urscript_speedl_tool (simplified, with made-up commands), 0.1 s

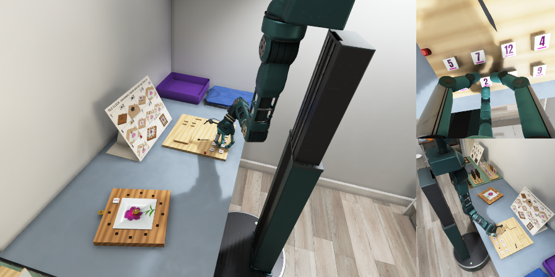R 156 826 1051, -1 100 0, 85 1 53, 21, tips 0 -20 152, 16 9 152, -15 9 151. Base. Camera 857, 5 60 80, 100 -9 0

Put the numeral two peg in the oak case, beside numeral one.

speedl(in_tool([0.003, -0.036, -0.120, 0.00, 0.00, 0.00]), a=5)
rq_move(244)
set_thumb([0.000, 0.000, 0.000])
set_index([0.000, 0.000, 0.000])
set_middle([0.000, 0.000, 0.000])
set_base([0.000, 0.000, 0.00])
